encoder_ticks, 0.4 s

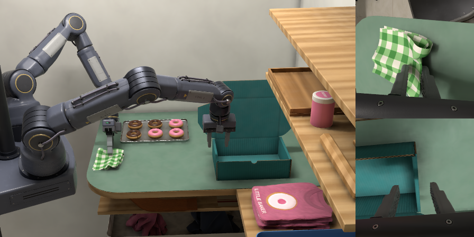R joints 16 60 20 53 -25 63 -62, 660 -239 136, 11 23 -97, -91 42 0, 50. L joints 20 57 17 112 -12 28 -20, 358 86 24, -23 -49 -84, 36 76 -55, 20. Torso joints 577. Base. Camera -147 -1585 1000, 39 81 -44, 90 -44 -2
2227,2735,2270,2653,1758,2764,1337,50,2271,2694,2238,3318,1908,2371,1825,20,577,0,0,2048

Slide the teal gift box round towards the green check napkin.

2227,2735,2270,2653,1758,2764,1337,50,2290,2680,2243,3306,1908,2400,1811,20,577,0,0,2048
